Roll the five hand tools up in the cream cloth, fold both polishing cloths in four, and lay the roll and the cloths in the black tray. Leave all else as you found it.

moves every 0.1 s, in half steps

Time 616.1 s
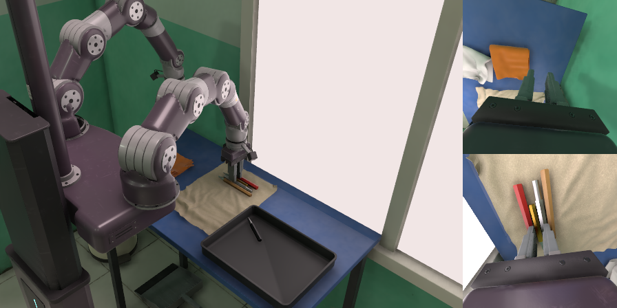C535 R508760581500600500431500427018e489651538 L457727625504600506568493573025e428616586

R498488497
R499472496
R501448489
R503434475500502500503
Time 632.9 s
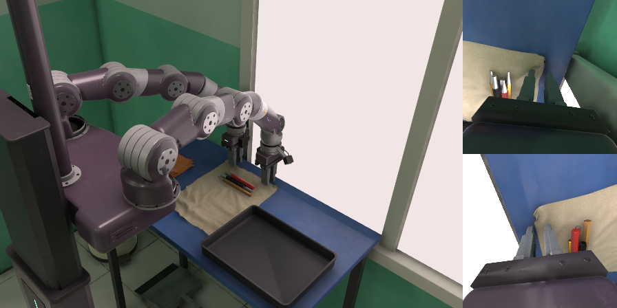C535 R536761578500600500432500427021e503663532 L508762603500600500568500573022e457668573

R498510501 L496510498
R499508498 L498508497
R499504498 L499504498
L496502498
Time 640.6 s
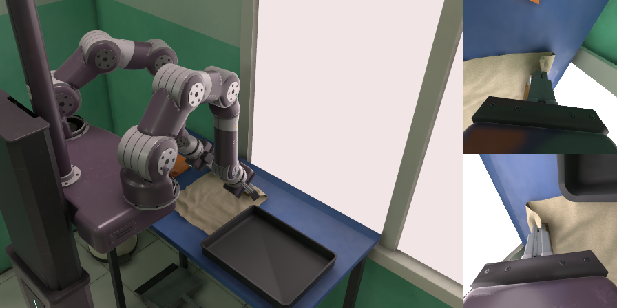C535 R520758561534579551444561444002e495644523 L493758587554579528551442564002e451644565

L498498497502500499500
hold
hold
hold
R497498500500500500513 L500500500500500500513
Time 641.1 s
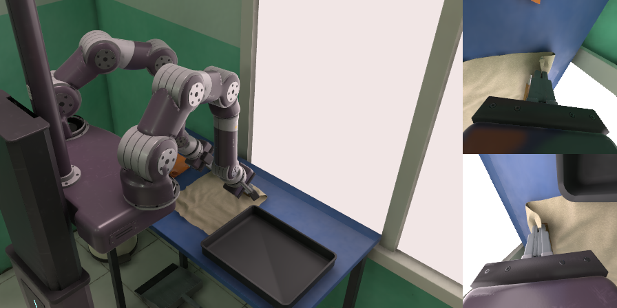C535 R520758561534579551444561444002e495644523 L493758587555579529551442564002e451644565

hold
L497498500
hold
hold
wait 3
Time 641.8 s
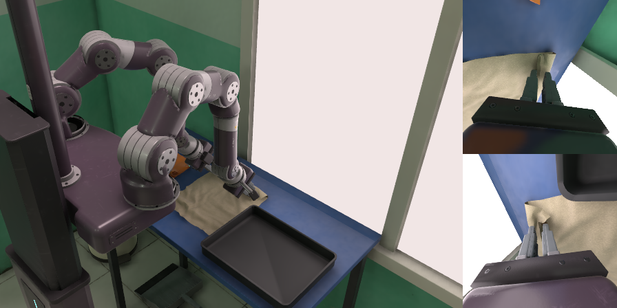C535 R520758561534579551444561444015e494644523 L493758587554579528551442564015e451644565

R495490494 L493490495
R492480486 L485480491
R483468475 L474466483
R473460465500500500504 L465460474498502501504
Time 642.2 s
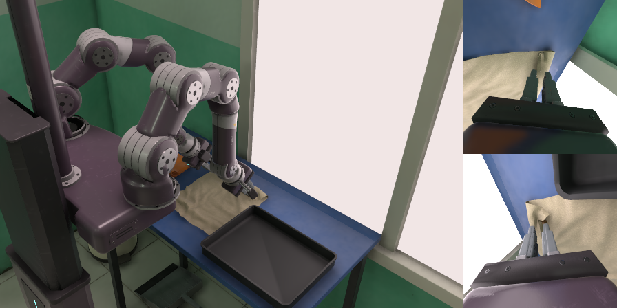C535 R519755559534579551444561444015e494640522 L491756586554579529551442564015e450640564

R460464455491500507500 L458466462493502511500
R451476450481500515505 L452478449488500520500
R445486446476500518500 L452486441484500525500
R444490445475500520500 L452490436483502526505
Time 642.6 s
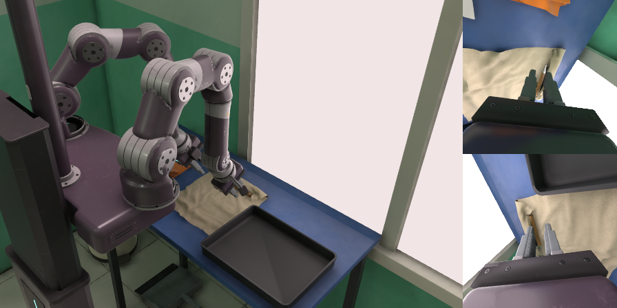C535 R508748547527587542439549438022e490629519 L480749575545587522557454568019e448630560

R443492443473500521500 L451492437481502528500
R442494442473500521503 L449496435481502528500
R442502442474500518500 L448502437484500528500
R442508442471500518500 L446508438486500531500
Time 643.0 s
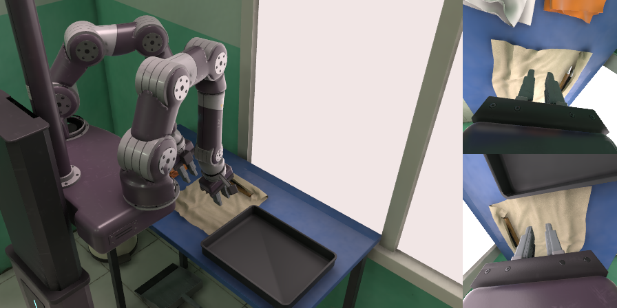C535 R496747535514596524433528431025e486623518 L470748561526596510565474572024e448624554

R443512440469500519500 L446512438487500533500
R446514443471500518500 L449514441487500533503
R455524452477500513500 L457524452490500526500
R466532466483500511500 L467532465492502519500
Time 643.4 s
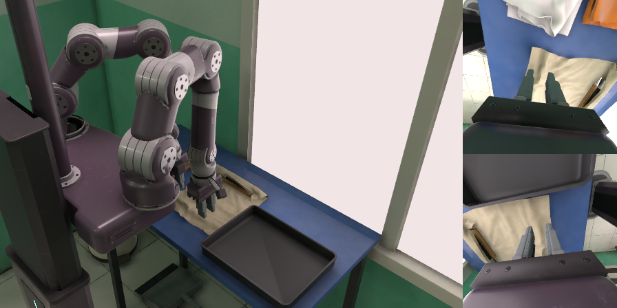C535 R485751524503600505431506428025e484625521 L459752550505600503568495573027e452625547

R480532480 L481532482
R492524493 L492524493497500502500
R498512497 L499512498
hold
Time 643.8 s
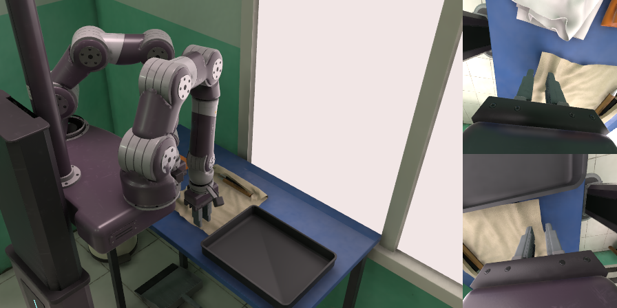C535 R483757521500600501431501427025e484630524 L457757547500600500569500573027e454630547

hold
R497502500 L499502498
R498506501499498498500 L499506498
R500512500 L499514498
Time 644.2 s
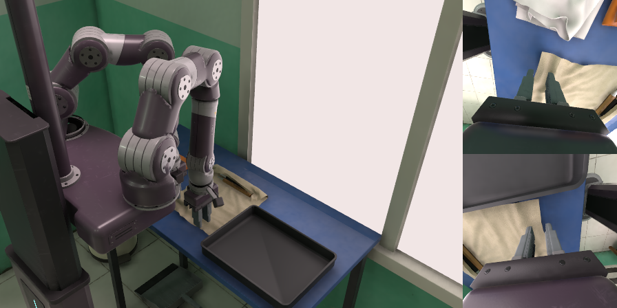C535 R483758521500600501432501427025e484631524 L457758547501600500569500573027e454631547

R499518498 L497518500
R499522498498500501500 L499520498
R498520497 L499520498501498502500
R499514498 L499514498
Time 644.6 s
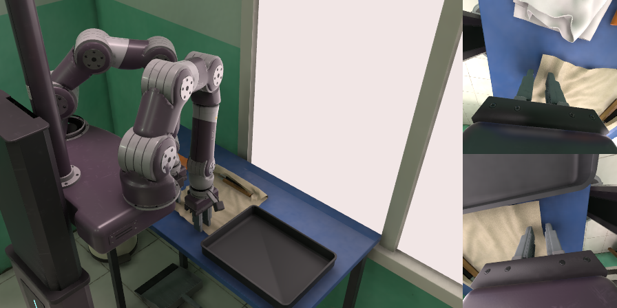C535 R483762521500600499432499427025e485636525 L457763547500600500568500573027e455636547

R499508498 L499508498
hold
hold
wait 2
L499500498
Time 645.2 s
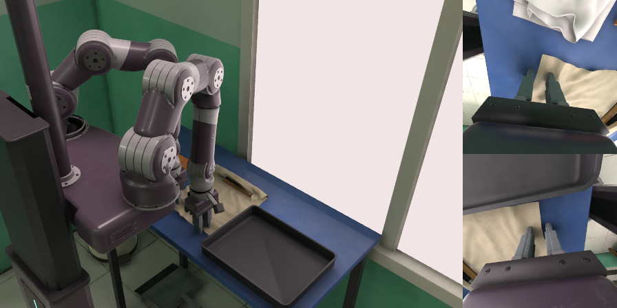C535 R483763521500600500432500427025e485637526 L457764547500600500568500573027e456637547

R499502498 L499502498
hold
R499502498 L498502501
R498502501
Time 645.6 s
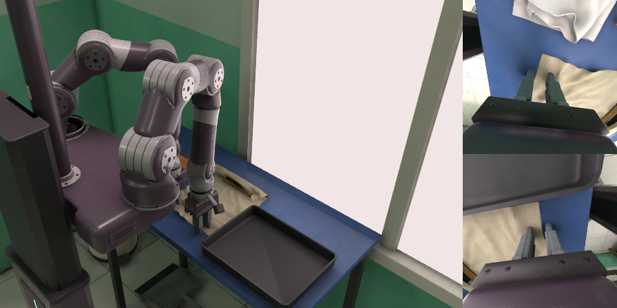C535 R483764521500600500432500427025e485637526 L457764547500600500568500573027e456637547

R498502501
R500502500500500500497 L500502500500500500495
R501502502
R501502502500500500493 L500504503500500500493
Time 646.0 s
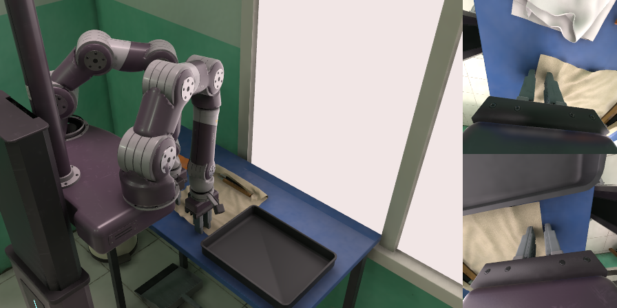C535 R483764521500600500432500427022e485638526 L457764547500600501568500573022e456637547

R501502502 L502502503
R502502503500500500493 L501502502500500500497
R502502503 L502502503
R502502503500500500497 L502502503500500500497
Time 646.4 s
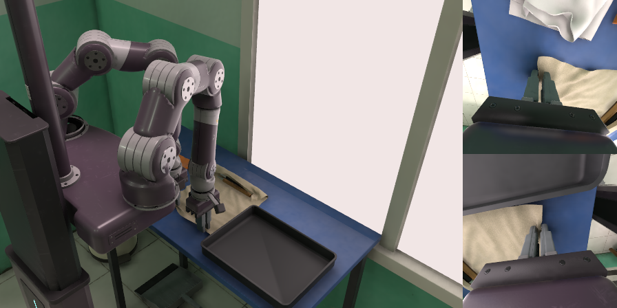C535 R484764522500600500432500427011e486638526 L458764548500600501568499573012e456637547

R504502505 L504502505
R502502503500500500497 L502502503500500500497
R504502505 L501502504
R504502505 L501502504
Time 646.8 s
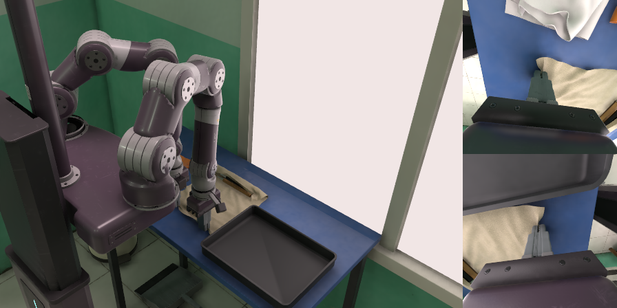C535 R484764523500600500432500427002e486637526 L459764549500600501568499573002e456637548

R504502505 L502502503
R504502505 L502502503
R502502503499500498490
hold
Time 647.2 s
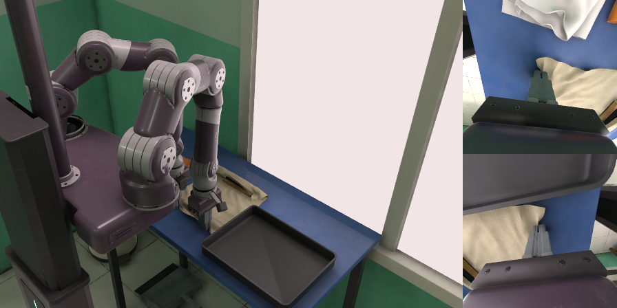C535 R485764523500600499432499427002e486637526 L459764549500600500568500573002e456638549

hold
hold
hold
R499498498 L496498498
R495494497 L492494493
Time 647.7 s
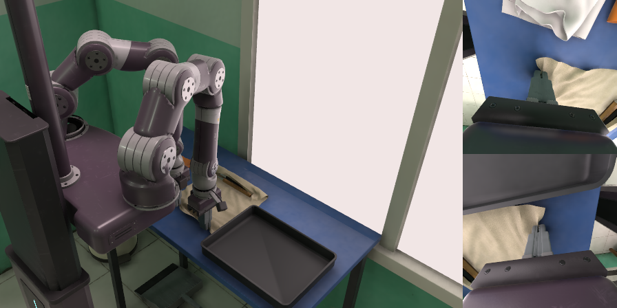C535 R485764523500600499432499427002e486637526 L459764549500600500568499573002e456637549

R491486492 L487486487498500501500
R486478485503500500500 L481476482
R479470476 L475470474
R472466471 L471466469
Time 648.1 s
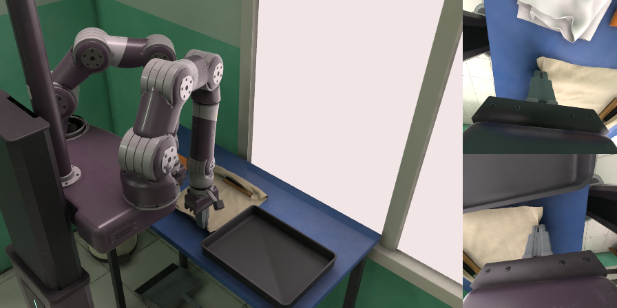C535 R483760521500600501432501427002e484633524 L457761547500600500568500573002e454633546

R476462476 L475462474
R485458484 L483458485
R499452498 L498452501
R511448511 L510448513
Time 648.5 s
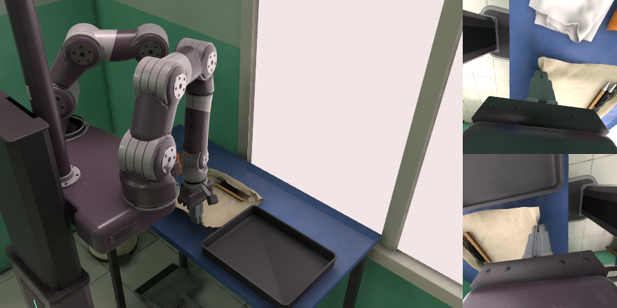C535 R479750517500600501432501427002e481623521 L453751543500600500568500573002e451624543

R518448519 L516448518
R519448521 L519450521
R521450524 L521452524
R523454526 L524452527
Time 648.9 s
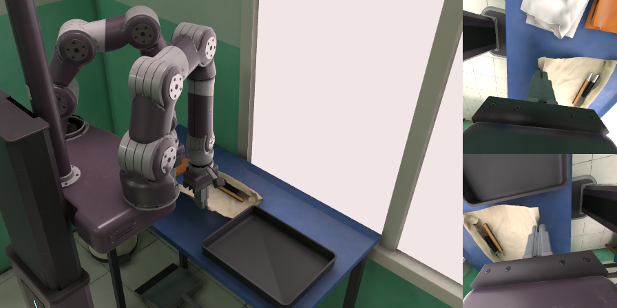C535 R483740521500600501432501427002e481612516 L456741546500600500568500573002e446614545

R526456530 L525456529
R529456531 L528458529
R529458531 L529460531
R529462531 L527460532
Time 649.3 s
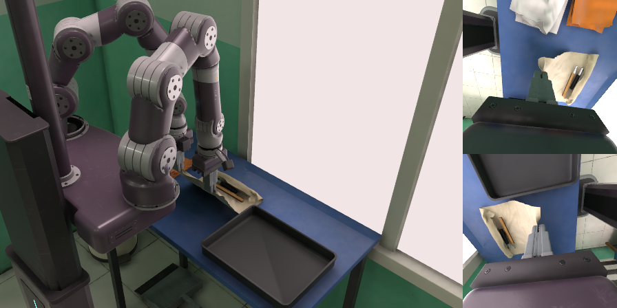C535 R490729528500600501432500427002e481605512 L463730554500600499568501573002e441607548

R531464534500500497500e507480499 L529464533502500499500e491490505
R534468537502500496500 L533468535502500496500
R535472538505500496500 L535472538503500495500
R535474538505500496500 L535474538503500495500
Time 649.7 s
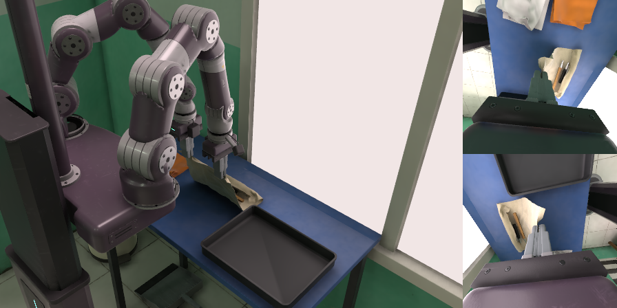C535 R497723536501600502432503427002e483601511 L471723562502600501568498573002e439604551

R537476537505500496500 L536476540503500495500
R538478539506500495500 L536480540502500493500
R538484542506500495500 L538484542504500492500
R539488543508500494500 L538488542507500492500
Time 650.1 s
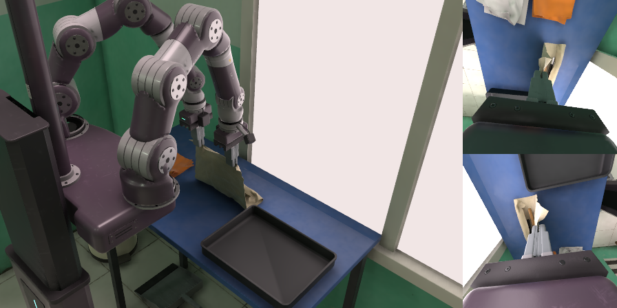C535 R505718545504600506432507427002e484601512 L479719570507600502568494573002e439604554

R540494542509500493500 L539492543505500491500
R542496544509500493500 L539496543505500491500
R540500545509500493500 L540500545505500491500
R539504543509500493500 L540504545505500491500
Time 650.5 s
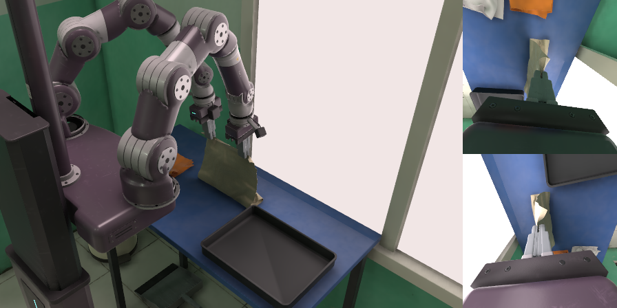C535 R514718555508599512432514428002e488605514 L488719580513599506568487572002e441608558

R540510542509500493500 L539510543507500489500
R539514540509500493500 L538514542507500489500
R535518538508500494500 L535518538507500492500
R534518537508500494500 L532518538507500492500
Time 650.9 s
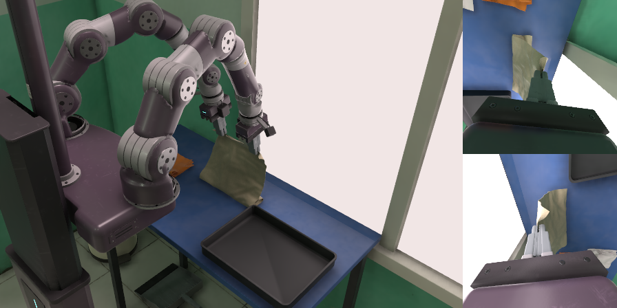C535 R523721565512598518433521429002e492611518 L497722590519598510567480572002e445614562

R529516531508500494500 L529516533505498491500
R523512523506500495500 L523514526505498493500
R515508516505500496500 L512508516503500495500
R507504509 L506504508
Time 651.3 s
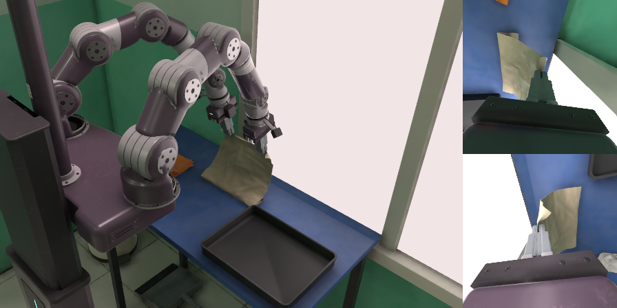C535 R529724570515596522434526430002e494615521 L503725596523597512565475571002e447619565

hold
R499500498502500499500 L500498500502500499500
hold
hold
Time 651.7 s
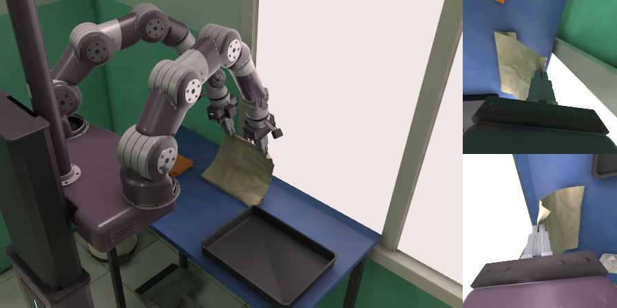C535 R529724571515596523434527430002e495616521 L503725596524596513565474571002e447619566

hold
hold
hold
hold
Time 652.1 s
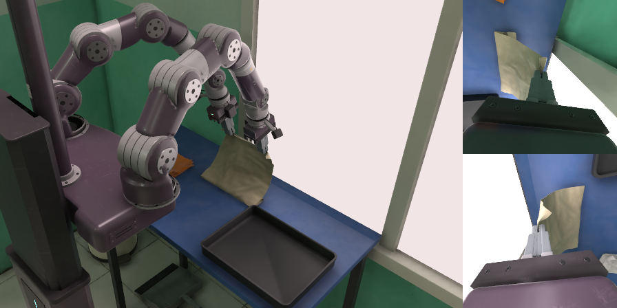C535 R529724571515596523434527430002e495616521 L503725596524596513565474571002e447619566

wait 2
R502498503502500499500 L500500503502500499500
R508500507503500498500 L505502509
R514504515505502496500 L512504516503500495500
R522508521505502493500 L517506522505500493500
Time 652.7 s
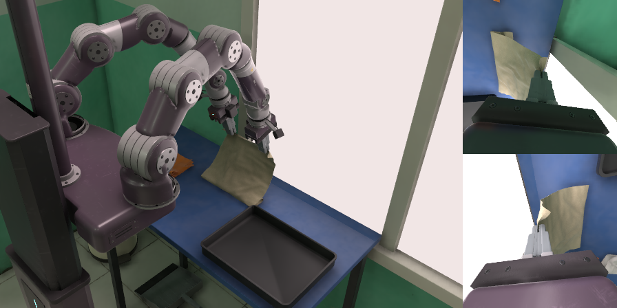C535 R531725573517595525434530431002e495617522 L505726598526596514565472571002e448621566

R527512527507500492500 L522510528507500492500
R529516531509500493500 L526512530507498489500
R528520529511500491500 L525518529509498488500
R525524526511500491500 L522524528510500490500
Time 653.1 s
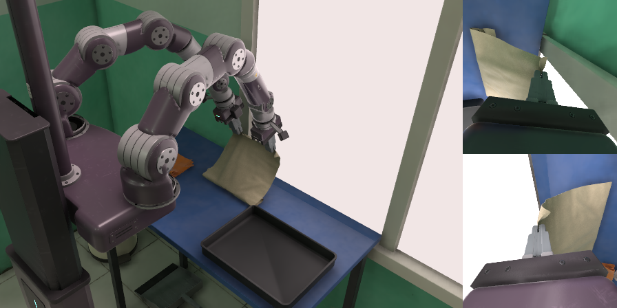C535 R537729580521593530436537432002e498624524 L511730604532593519562465570002e450626569

R522530521511500491500 L520530525508500491500
R519534518509502493500 L517534522507500489500
R515538513508502494500 L512538516505500491500
R511542507 L507542509
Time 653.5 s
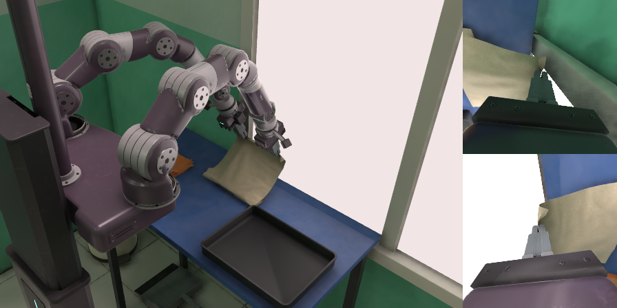C535 R541737584526590536437544435002e500632527 L515738609538590523560458568002e452635571

R505544503505500496500 L502544506503500498500
R504544502 L501544504505500496500
R503544500502500496500 L500544503
R502544499 L498544501
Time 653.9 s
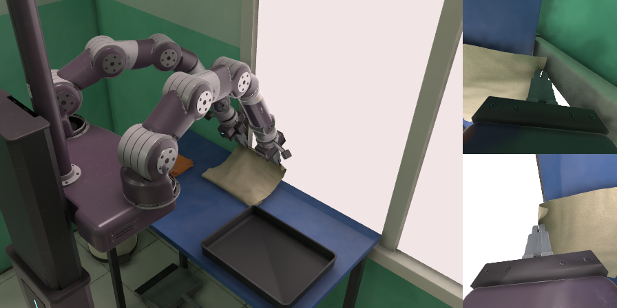C535 R543747585527589538438546436002e501641529 L516748610539589524559455567002e453644572

R500546497 L497544500500498497500
R499544496502500499500 L496544498
R499540496 L494542499
R499534496 L494534499
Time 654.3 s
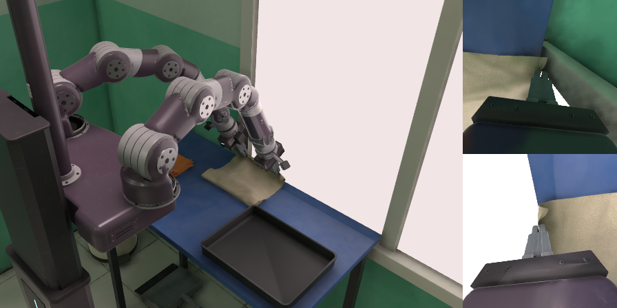C535 R543756585528588538439547436002e502650529 L516757610540588524558455567002e454653573

R499524496 L496524498
R499512496 L496514498
R500504497 L497504500
hold
